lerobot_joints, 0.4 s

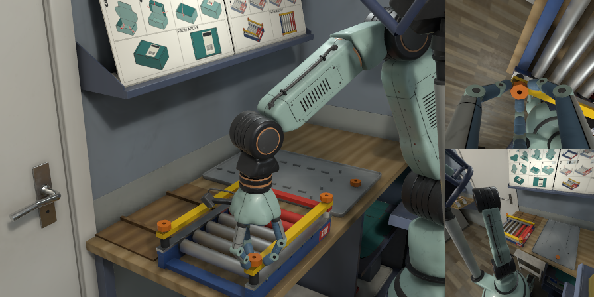R joints -50 7 108 -10 58 161, 267 316 961, 0 0 -100, -28 -96 0, 32, tips 0 -24 146, 21 12 146, -20 12 146. Torso joints 166. Base. Camera -49 1118 1527, 40 -84 -37, -90 -43 -1
{"j1.pos": -50.4, "j2.pos": 6.6, "j3.pos": 108.4, "j4.pos": -9.9, "j5.pos": 58.3, "j6.pos": 161.1, "grip.pos": 22, "thumb_x.pos": 0.0, "thumb_y.pos": -23.9, "thumb_z.pos": 146.2, "index_x.pos": 21.2, "index_y.pos": 11.7, "index_z.pos": 145.7, "middle_x.pos": -20.3, "middle_y.pos": 11.7, "middle_z.pos": 146.4, "t1.pos": 165.5, "forward.pos": 0.0, "left.pos": 0.0, "turn_left.pos": 0.0}

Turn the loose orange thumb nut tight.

{"j1.pos": -50.5, "j2.pos": 6.3, "j3.pos": 108.8, "j4.pos": -10.2, "j5.pos": 57.8, "j6.pos": 108.8, "grip.pos": 25, "thumb_x.pos": 0.0, "thumb_y.pos": -24.5, "thumb_z.pos": 146.1, "index_x.pos": 22.0, "index_y.pos": 12.3, "index_z.pos": 145.7, "middle_x.pos": -22.3, "middle_y.pos": 12.7, "middle_z.pos": 146.4, "t1.pos": 165.5, "forward.pos": 0.0, "left.pos": 0.0, "turn_left.pos": 0.0}
